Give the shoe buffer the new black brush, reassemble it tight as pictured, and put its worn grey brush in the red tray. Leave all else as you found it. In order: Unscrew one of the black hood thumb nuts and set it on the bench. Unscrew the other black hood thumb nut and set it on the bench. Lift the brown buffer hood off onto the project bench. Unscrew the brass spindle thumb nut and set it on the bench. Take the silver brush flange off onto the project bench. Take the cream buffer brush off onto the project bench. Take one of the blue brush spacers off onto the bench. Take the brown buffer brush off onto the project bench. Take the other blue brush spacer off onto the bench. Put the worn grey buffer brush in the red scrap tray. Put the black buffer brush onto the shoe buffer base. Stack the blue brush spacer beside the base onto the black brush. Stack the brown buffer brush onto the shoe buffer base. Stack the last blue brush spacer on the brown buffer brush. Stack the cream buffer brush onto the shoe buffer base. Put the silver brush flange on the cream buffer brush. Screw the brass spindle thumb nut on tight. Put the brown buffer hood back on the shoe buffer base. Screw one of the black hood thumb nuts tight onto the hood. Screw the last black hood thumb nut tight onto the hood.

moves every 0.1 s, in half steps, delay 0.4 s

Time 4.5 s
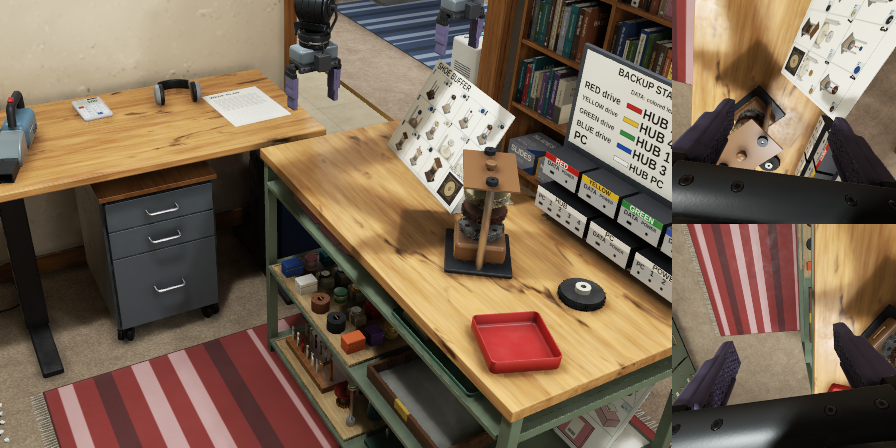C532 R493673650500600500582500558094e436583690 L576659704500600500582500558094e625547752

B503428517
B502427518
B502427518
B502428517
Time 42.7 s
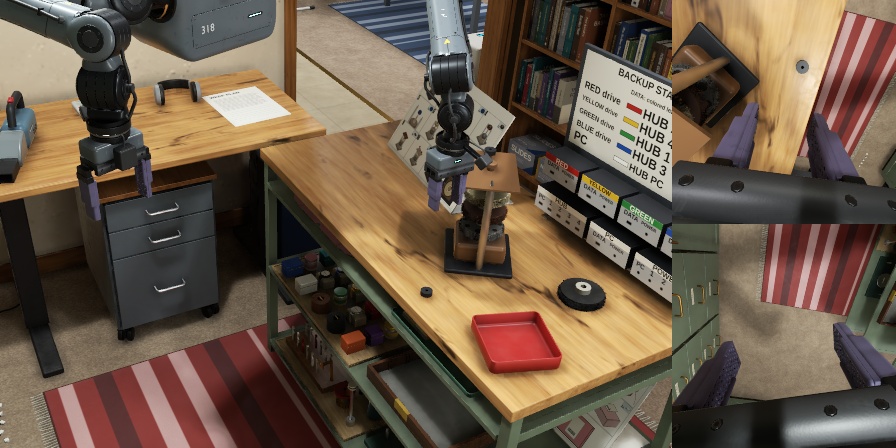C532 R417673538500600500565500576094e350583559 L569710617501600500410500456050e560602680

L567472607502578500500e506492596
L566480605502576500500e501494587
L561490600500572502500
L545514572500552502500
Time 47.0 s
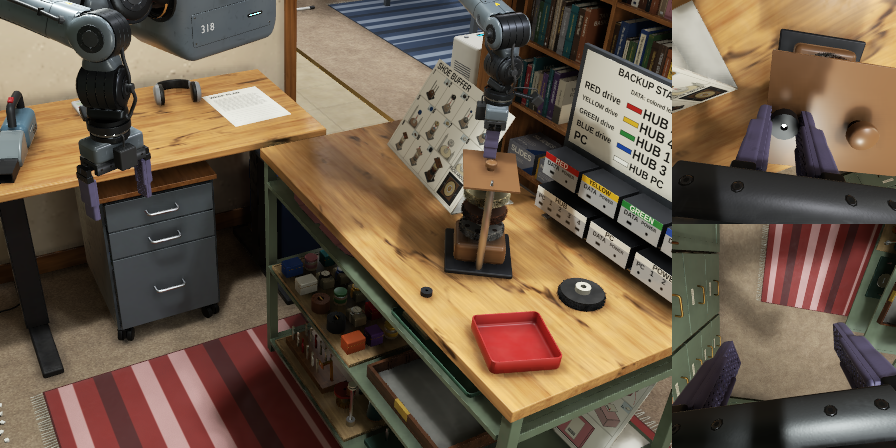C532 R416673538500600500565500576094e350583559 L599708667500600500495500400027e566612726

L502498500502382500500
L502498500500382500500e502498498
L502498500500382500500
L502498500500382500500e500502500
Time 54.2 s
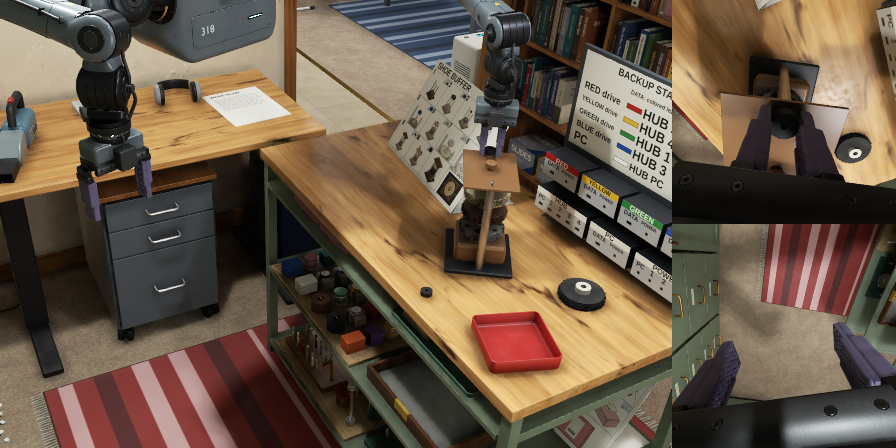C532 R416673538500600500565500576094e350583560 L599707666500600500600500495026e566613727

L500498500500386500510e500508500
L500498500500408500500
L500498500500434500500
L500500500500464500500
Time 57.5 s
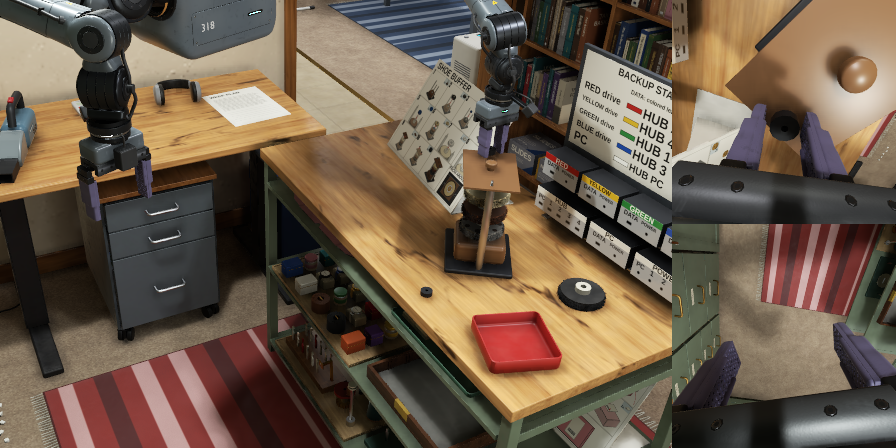C532 R417673538500600500565500576094e350582559 L600707667500600500410500456036e567603722

L498500500500536500500
hold
hold
L502500500
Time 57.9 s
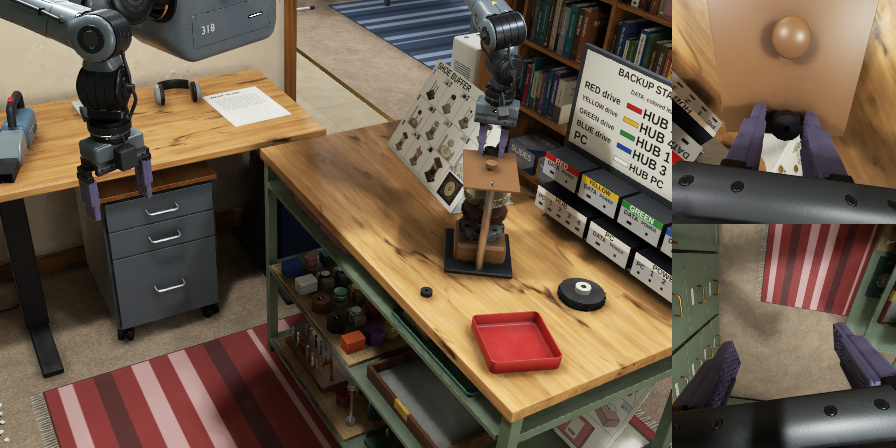C532 R417673538500600500565500576094e350582559 L600708667500600500405500531036e567603723

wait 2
L502500500500450500500
L502500500500400500500
L502500500500382500500
L502500500500382500500
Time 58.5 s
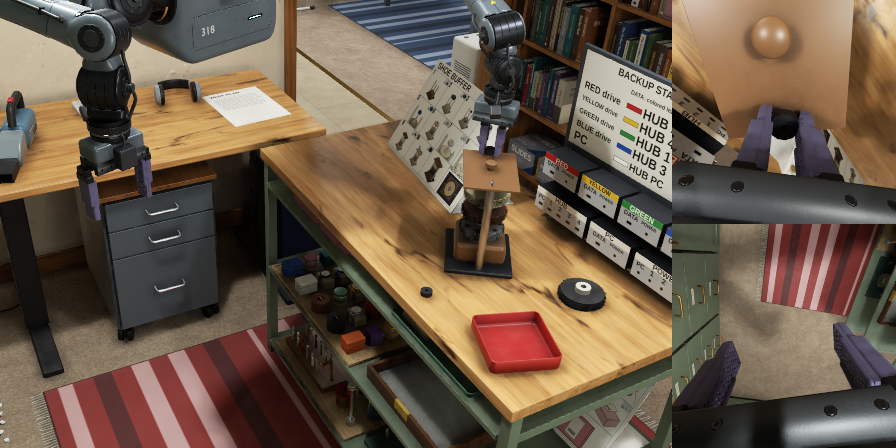C532 R416673538500600500565500576094e350583560 L599707667500600500409500540026e567602723

L502500500500382500500
L502500500500382500500e501512504
L502500500500382500500
L502500500500384500500
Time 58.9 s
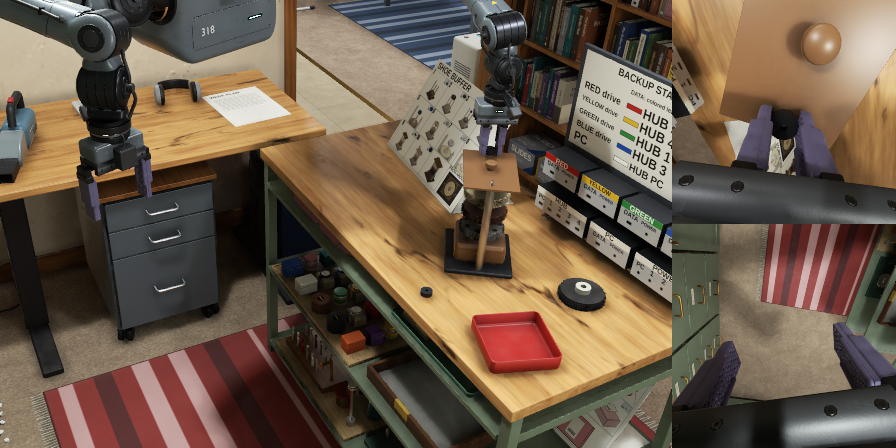C532 R416673538500600500565500576094e350583560 L599707667500600500402500482026e567606724

L502500500500382500500
L502500500500382500500
L502500500500382500500e502510500
L502500500500382500500e500500500
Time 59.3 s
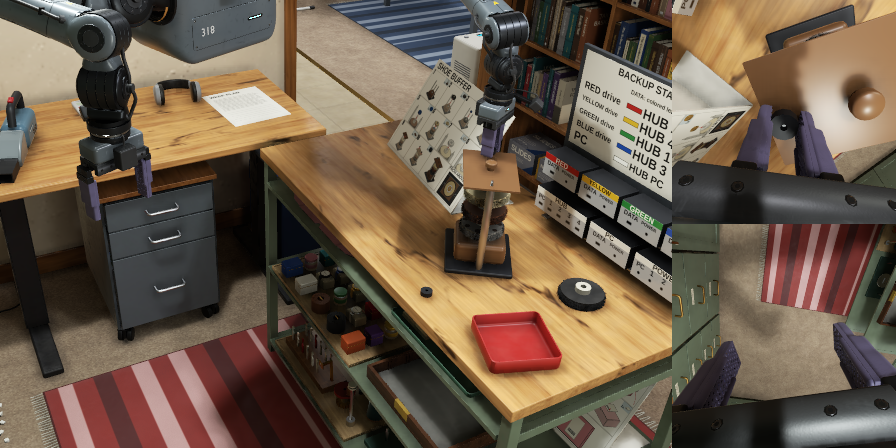C532 R416673538500600500565500576094e350583560 L600707667500600500453500412026e567609725

L502500500500382500500e502498498
L502500500500382500500
L502500498500382500500e500496498
L502500498500382500500
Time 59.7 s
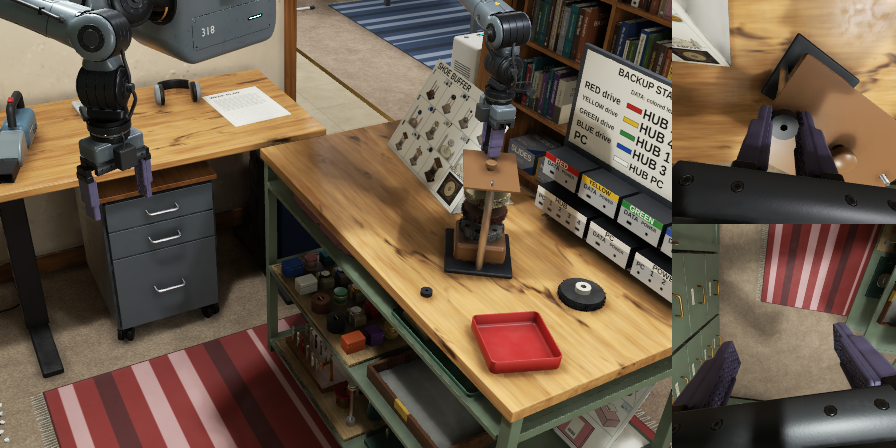C532 R416673538500600500565500576094e350583560 L600707667500600500540500408026e566613726

L502500498500384500500e502504498
L502500500500384500500e502496498
L502500498500382500500
L502500498500382500500e500496498
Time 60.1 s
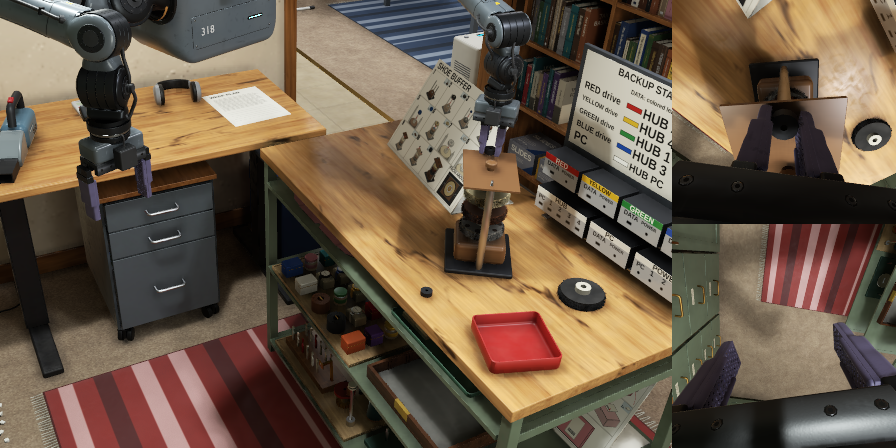C532 R416673538500600500565500576094e350582560 L599707667500600500597500474026e566612727

L502500498500382500500
L502500500500386500510
L504500499500408500500
L504500499500434500500e500504500
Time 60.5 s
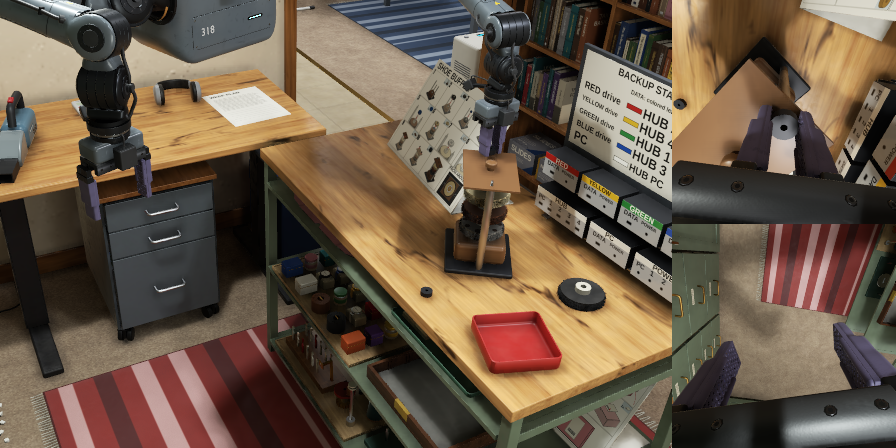C532 R416673538500600500565500576094e350583560 L599707667500600500581500559026e566613726

L504500499500464498500
hold
hold
hold
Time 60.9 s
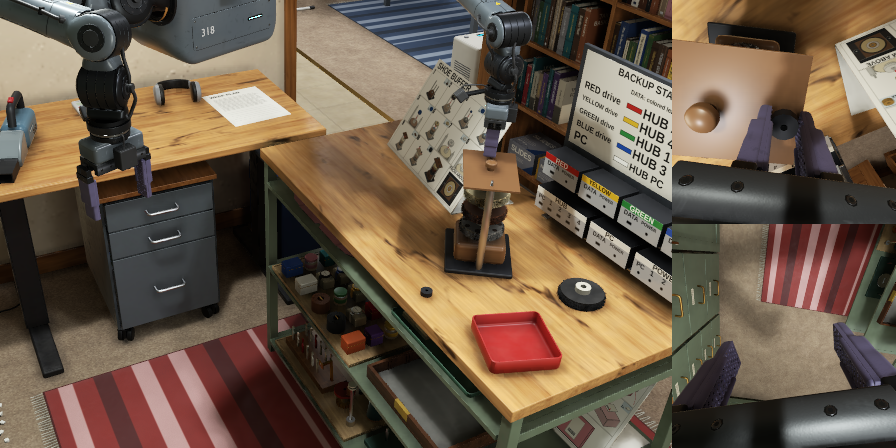C532 R416673538500600500565500576094e350583560 L599707667499600500512500599026e566615727

L498500500500500500500
hold
L500500500
hold
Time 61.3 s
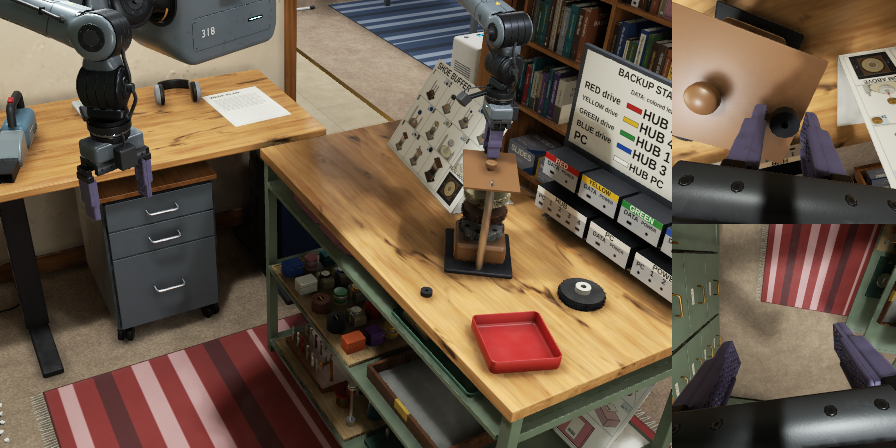C532 R417673538500600500565500576094e350583560 L600707667500600500496500600036e566614727

hold
L500500500500550500500
L500500500500600500500
L500500498500616500500e501482494
L500500500500618500500
L500500500500618500500
L498502502500616500500e502486498
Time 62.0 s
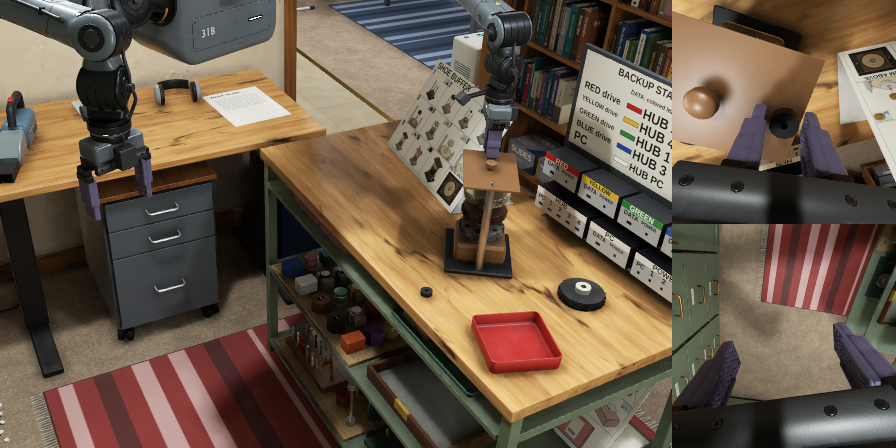C532 R417673538500600500565500576094e350583560 L600707667500600500511500599036e566614727

L500500498500618500500
L502498500500618500500
L500500500500618500500e501478496
L500500500500618500500
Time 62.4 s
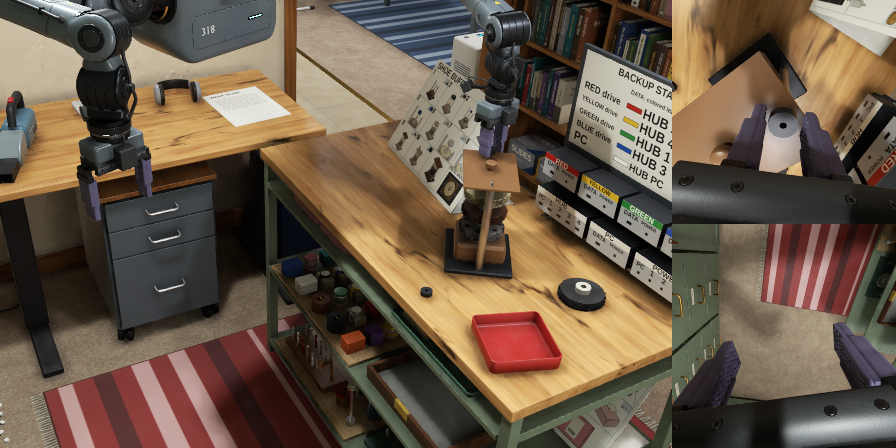C532 R417673538500600500565500576094e350583560 L600707667500600500584500554036e567611726

L500498498500616500500
L500500500500616500500
L500502502500618500500
L500500500500618500500
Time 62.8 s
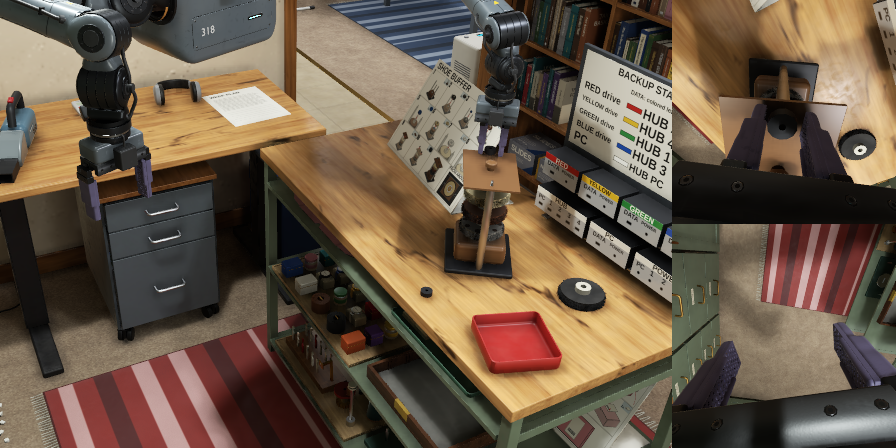C532 R417673538500600500565500576094e350583560 L600707667500600500594500467036e567607725

L500500498500616500500e500494502
L500498500500616500500
L500500502500618500500e500502502
L500500500498618500500
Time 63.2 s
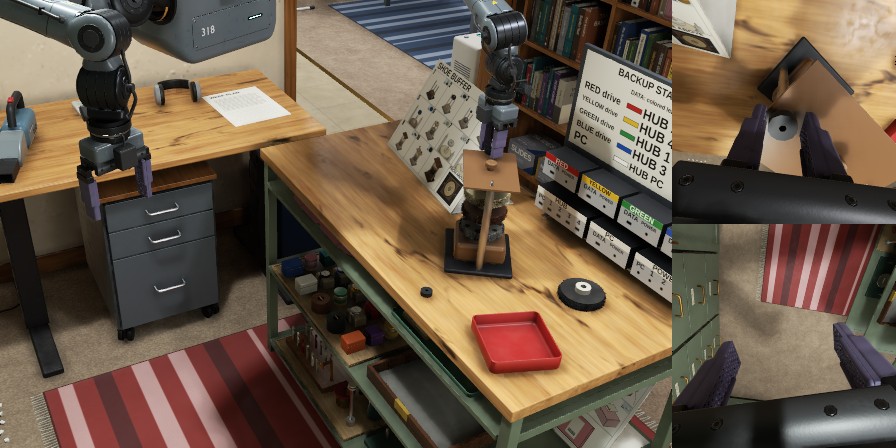C532 R417673538500600500565500576094e350583560 L600707667500600500533500406036e567604723

L500502502500618500500e500502502
L500498500500618500500e500504500
L500500500500618500500
L500500500500612500464e500500500
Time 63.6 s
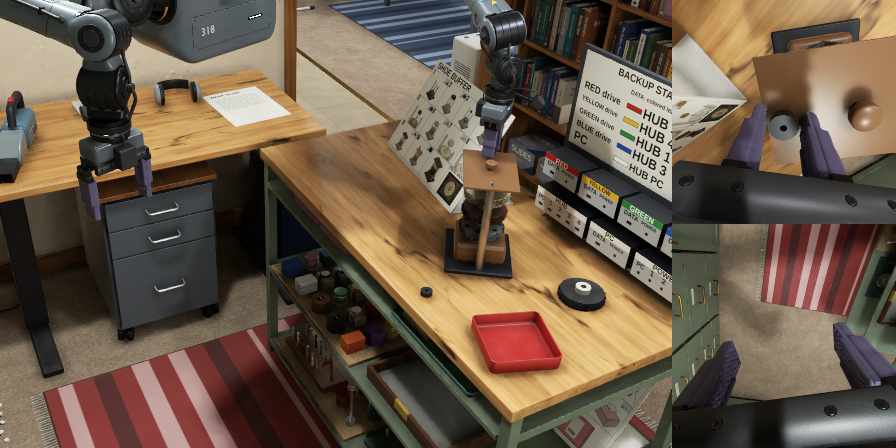C532 R417673538500600500565500576094e350583560 L600707666500600500447500415036e567603723

L500500498500592500500
L500502502500566500500
L500498500500536500500e500502502
hold
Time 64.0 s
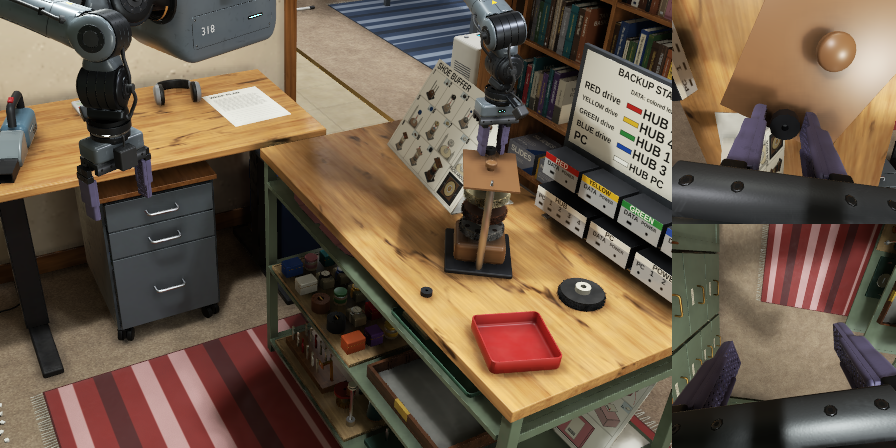C532 R417673538500600500565500576094e350583560 L600707667500600500401500489036e567603723

hold
hold
hold
hold
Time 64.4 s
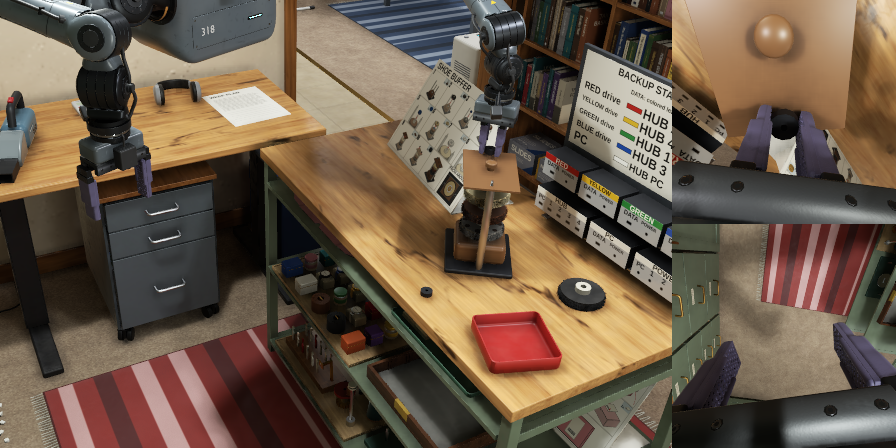C532 R416673538500600500565500576094e350583560 L599707667500600500408500540026e567603723

hold
L502500500500450500500
L502500500500400500500
L502500500500384500500
L502500500500382500500
L502500500500382500500
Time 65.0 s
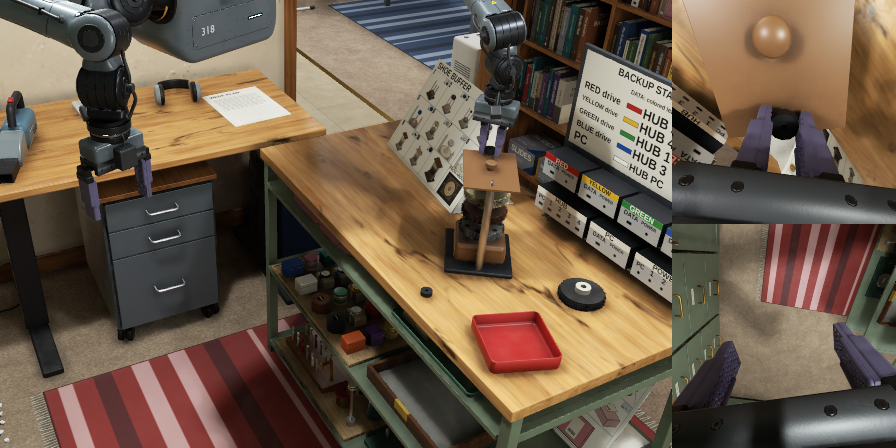C532 R416673538500600500565500576094e350583560 L599707667500600500406500535026e567603723

L502500500500382500500e501514506
L502500500500382500500
L502500500500382500500
L502500500500382500500
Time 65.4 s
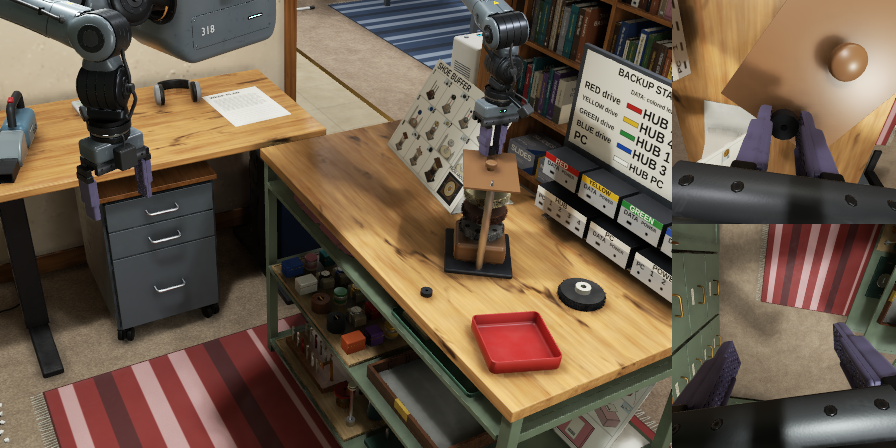C532 R416673538500600500565500576094e350583560 L599707667500600500413500450026e567608725

L502500500500382500500e500510502
L502500500500382500500e498502502
L502500500500382500500e500498500
L502500500500384500500
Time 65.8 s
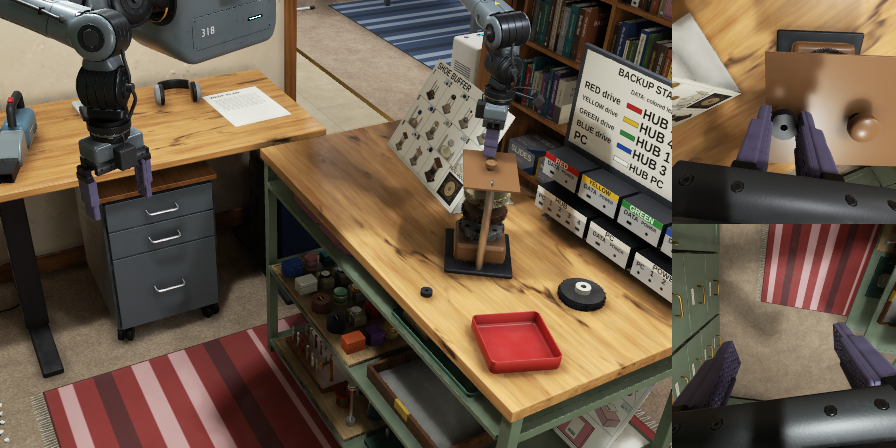C532 R416673538500600500565500576094e350583560 L599707667500600500485500401026e567611726

L502500500500382500500e500494500
L502500500500382500500
L502500500500384498500e500498502
L502500500500382500500
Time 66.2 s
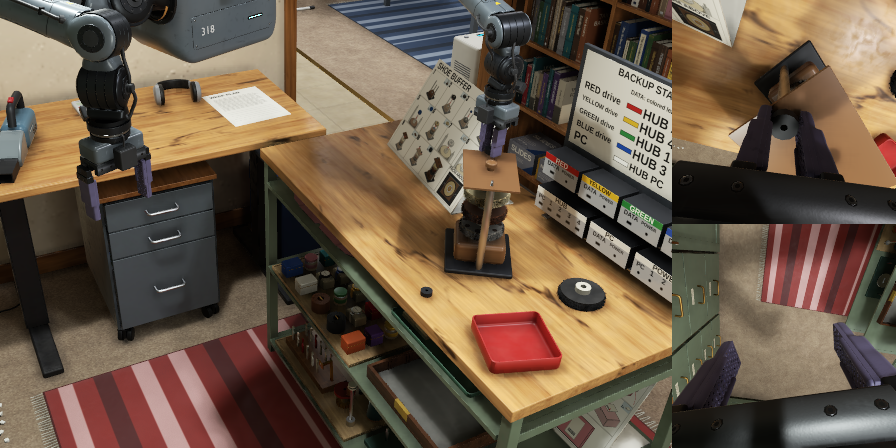C532 R416673538500600500565500576094e350583560 L599707667499600500568500426026e566612726

L502500500500382500500e500502500
L502500500500382500500e500496500
L502500500500382500500
L502500500500382500500e502510500
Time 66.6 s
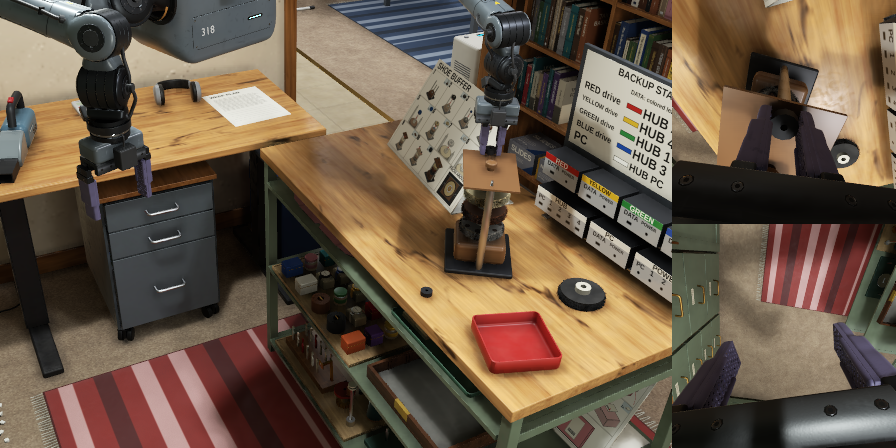C532 R416673538500600500565500576094e350583560 L599707667500600500600500507026e566612727

L502500500500386500510
L502500500500408500500
L502500500500434500500
L502500500500464500500
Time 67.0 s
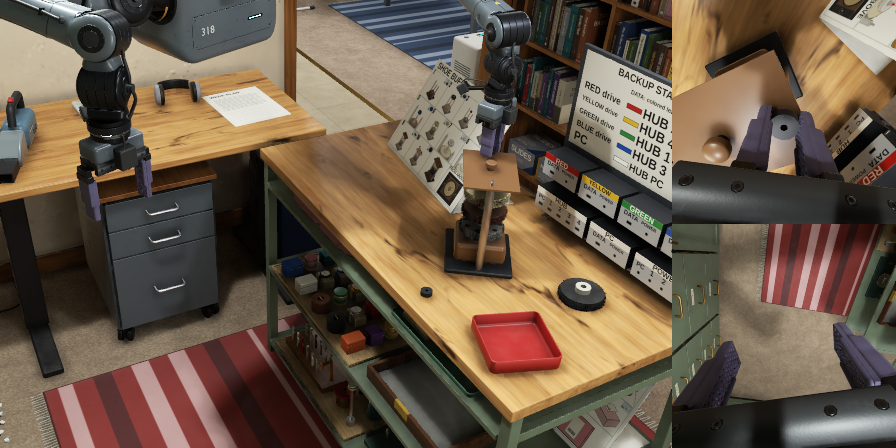C532 R416673538500600500565500576094e350583560 L599707667500600500556500583026e566613727

hold
hold
hold
hold
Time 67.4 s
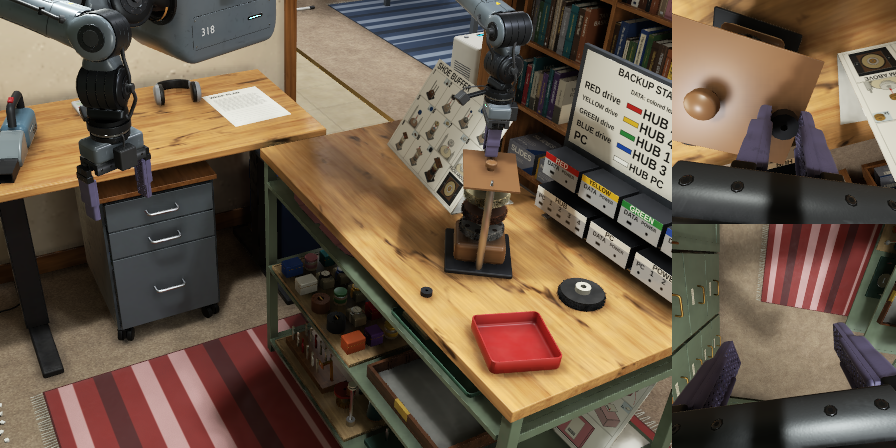C532 R416673538500600500565500576094e350583560 L600707667500600500498500600033e566615727

hold
L500500500500550500500e503490495
L500500500500598500500
L500498500500616500500
L500498500500616500500e503480493
L500500500500616500500
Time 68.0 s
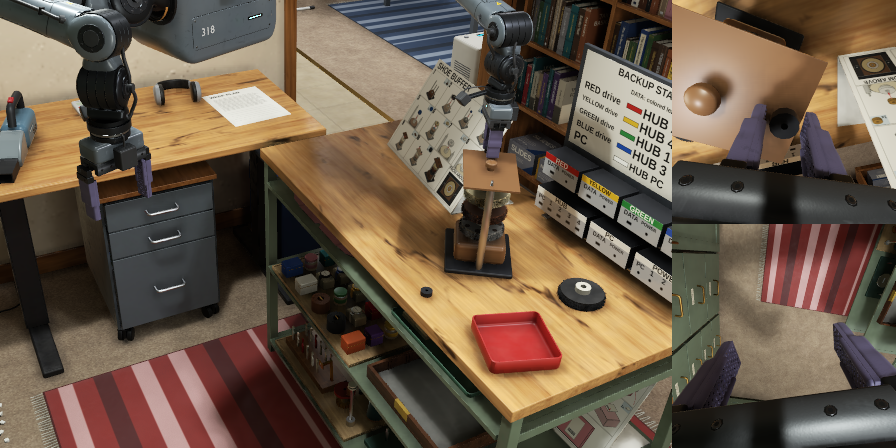C532 R417673538500600500565500576094e350583560 L600707667500600500496500600036e566615727

L500500500500618500500
L498502500500618500500
L500500498500616500500e503482493
L502500500500616500500
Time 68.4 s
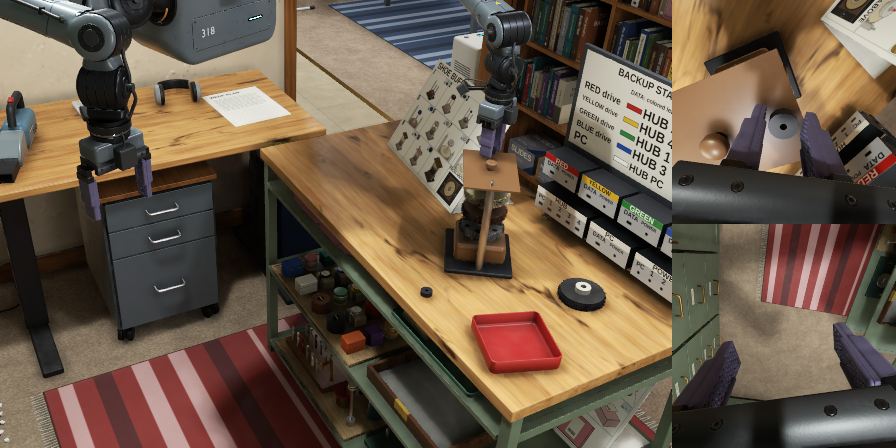C532 R416673538500600500565500576094e350583560 L600707667500600500570500571036e566612726

L502498500500618500500
L500500502500618500500
L500500500498616500500e499480496
L500500500498616500500
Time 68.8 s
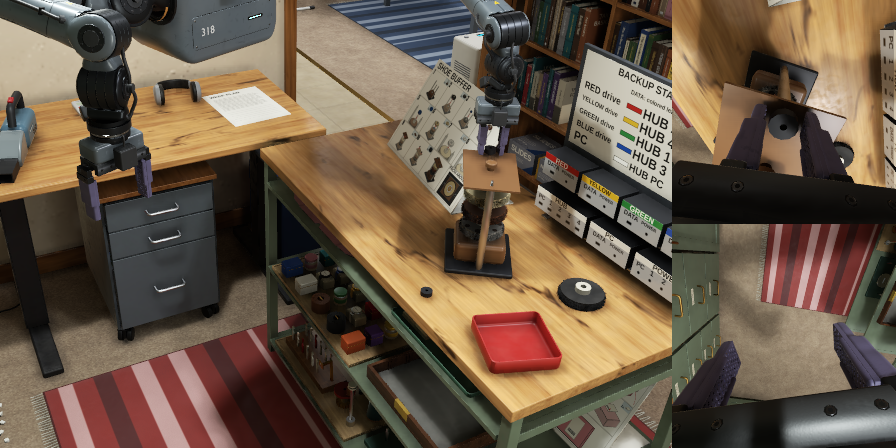C532 R417673538500600500565500576094e350583560 L600707667500600500600500490036e567609725

L500500500500618498500
L498500498500618498500
L500500500500616500500e500496500
L502500502500616500500e500506502
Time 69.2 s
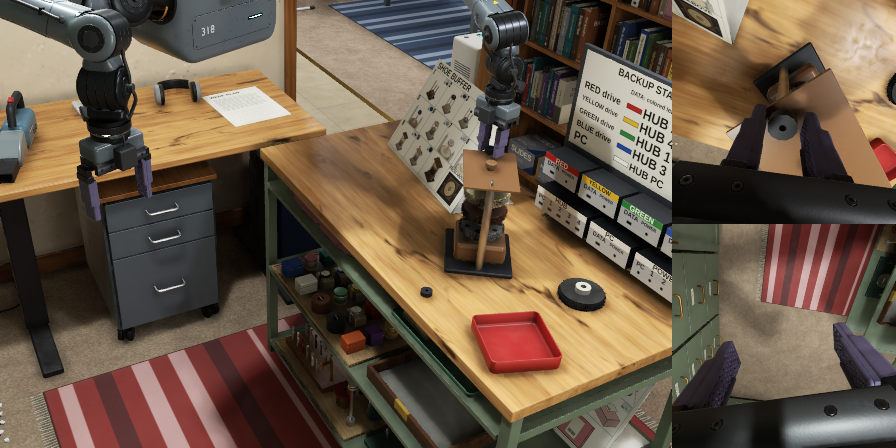C532 R417673538500600500565500576094e350583560 L600707667499600500555500416036e567605724

L500500500500618500500
L500500500500616500500e500500500
L500500500500618500500e500506502
L500502502500616500500
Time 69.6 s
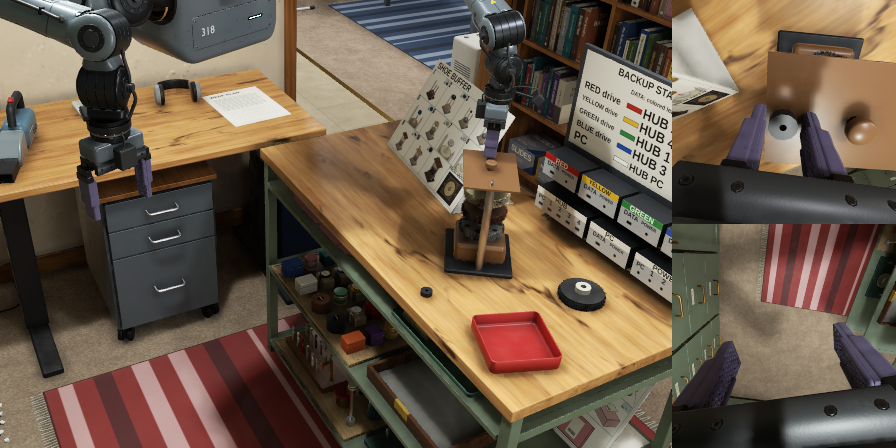C532 R417673538500600500565500576094e350583560 L600707667500600500469500405036e567603723

L500500498500612500464e500498500
L500498498500592500500
L500500502500566500500e500502500
L500500500500536500500
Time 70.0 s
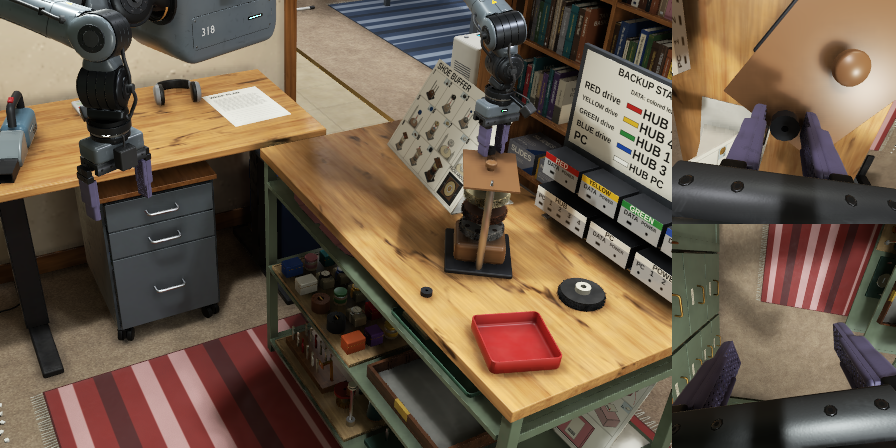C532 R417673538500600500565500576094e350583560 L600707667500600500406500465036e567603723

hold
L502500500
hold
hold
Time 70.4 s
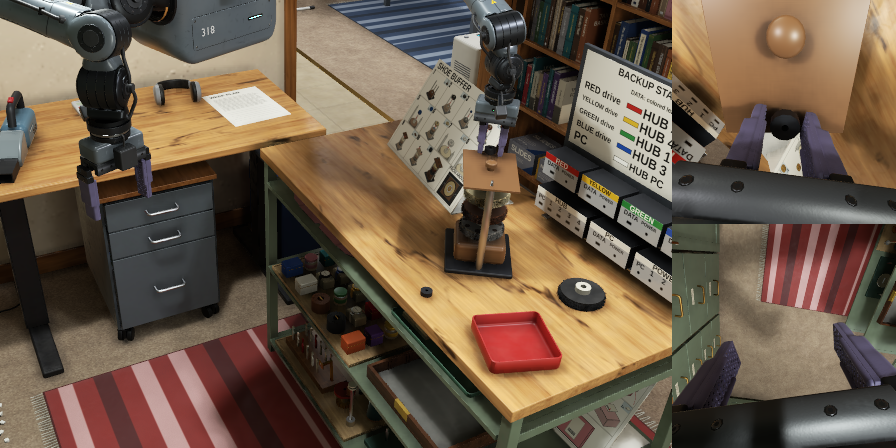C532 R417673538500600500565500576094e350583560 L600707666500600500406500534036e567603723

hold
L502500500500450500500
L502500500500400500500
L502500500500384498500
L502500500500384498500
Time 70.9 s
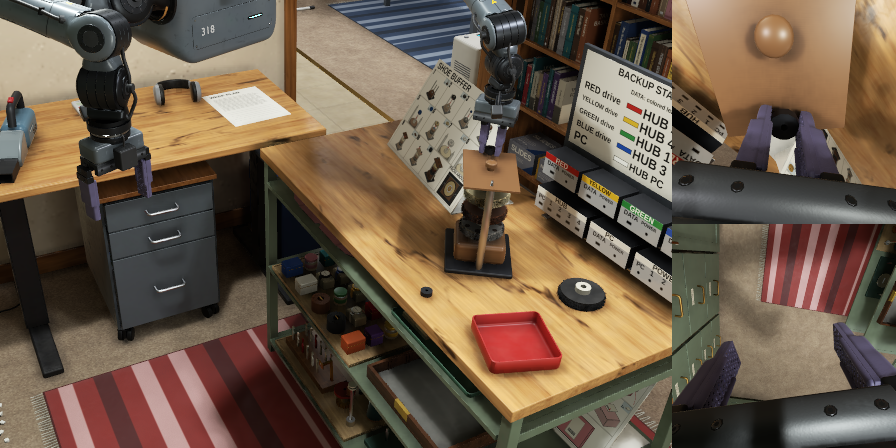C532 R416673538500600500565500576094e350583560 L599707667500600500408500538026e567603723

L502500500500382500500
L502498500500382500500
Re500502500 L502498500500382500500e500510502
L502498500500382500500
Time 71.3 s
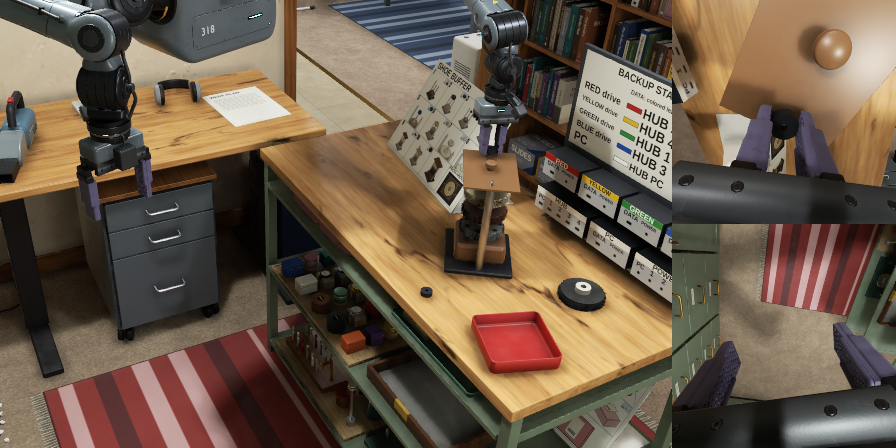C532 R416673538500600500565500576094e350583560 L599707667500600500405500469026e567606725

L502498500502384500500
L502498500502384500500
L502498500500382500500e502502500
L502498500500382500500
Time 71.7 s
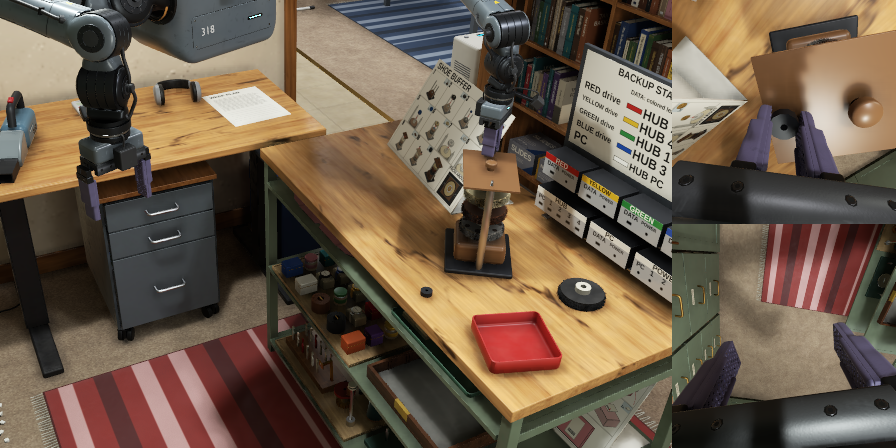C532 R416673538500600500565500576094e350583560 L599707667500600500465500406026e567610726

L502498500502384500500e499496496
L502498500500384500500e502494498
L502498500500384500500
L502496500500382500500e504496497
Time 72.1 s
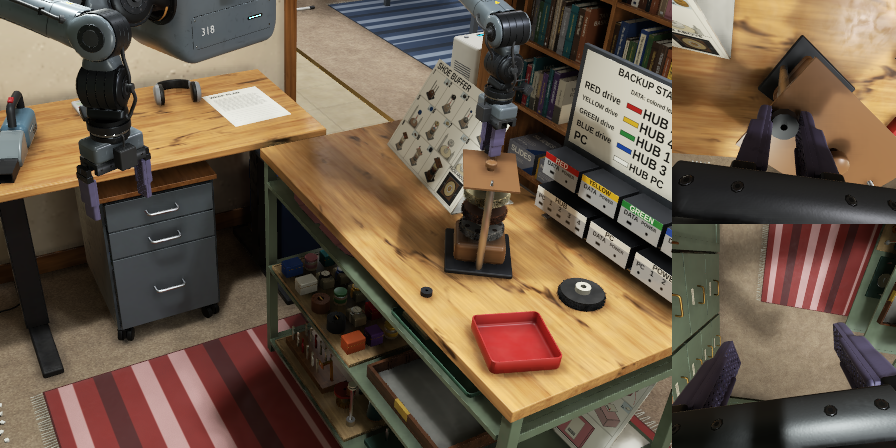C532 R416673538500600500565500576094e350583560 L599707667500600500551500414026e566612727

L502496500500382500500
L502496500500384500500e500500500
L502496500500384500500e502496498
L502496500500384500500
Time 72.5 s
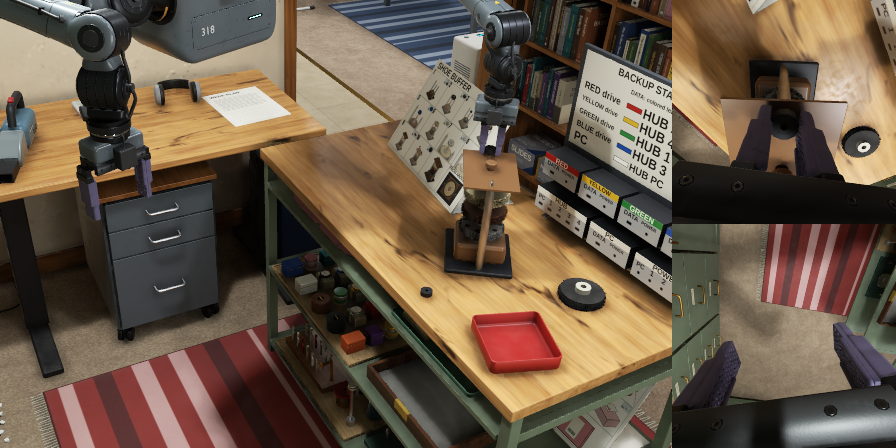C532 R416673538500600500565500576094e350583560 L599707667500600500599500485026e566613727

L502496500500382500500e502496498
L502500500500386500500e500494498
L502498500500408500500
L502500500500434500500
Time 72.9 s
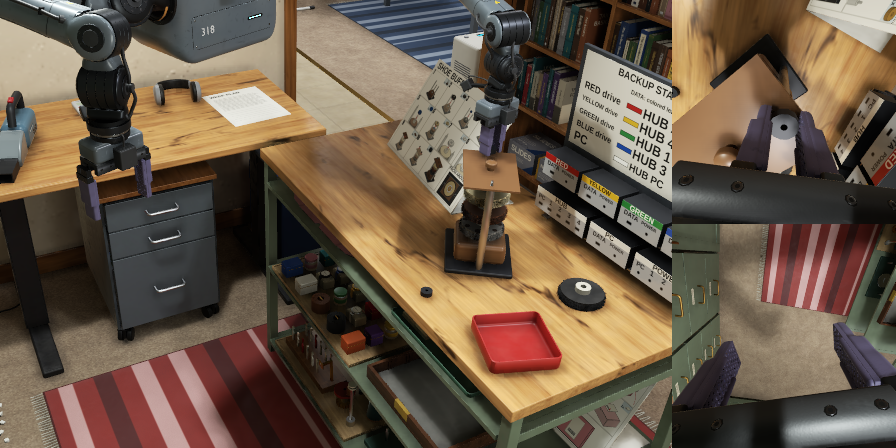C532 R416673538500600500565500576094e350583560 L600706667500600500573500568026e566612727

L502500500500464500500
hold
hold
L498472498500504498500
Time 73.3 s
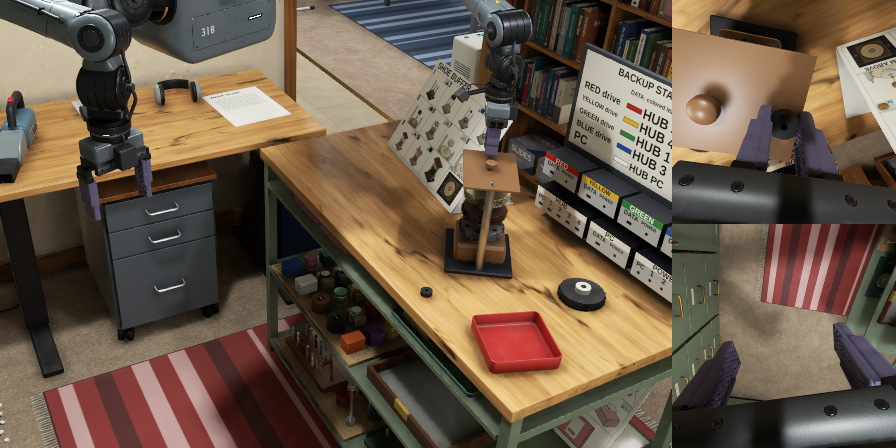C532 R416673538500600500565500576094e350583560 L600706667500600500506500600026e566612726

L489448496500514498500e498464510
L460460490500546500500e500458512
L427486485500580502500e497462509
L408514481500598502500e498474502
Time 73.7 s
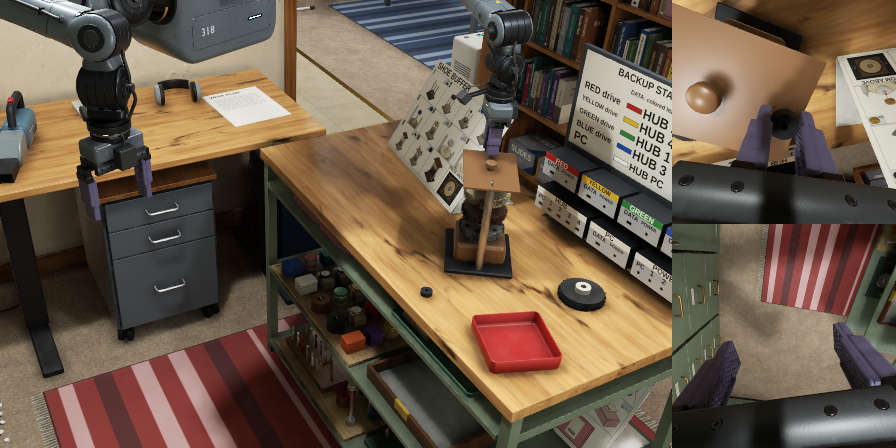C532 R416673538500600500565500576094e350583560 L600705667500600500496499600026e566613726

L408530481500604502500e501492494
L412542479500604500500e504504483
L416552480500604500500e505518481
L421560483500604500500
